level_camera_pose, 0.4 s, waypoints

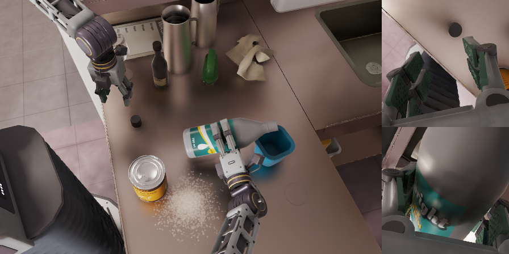R 98 792 442, -20 6 98, 34 94 1, 76. L -221 753 548, 0 100 1, 98 0 -18, 60. Camera 930, 0 86 50, 100 0 0
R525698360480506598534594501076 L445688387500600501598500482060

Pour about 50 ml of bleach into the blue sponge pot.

R524698360480506598533594501067
